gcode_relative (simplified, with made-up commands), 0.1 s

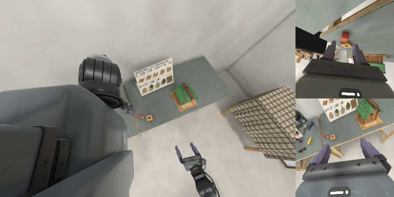R 395 -29 334, -8 81 -58, 100 6 -5, 94. L 60 297 84, 56 -34 -76, 52 86 -1, 53. Base. Camera 166 56 1042, 4 36 -93, 99 -11 0

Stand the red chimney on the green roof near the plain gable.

T2 G91 G1 X0.3 Y0.1 Z-1.1
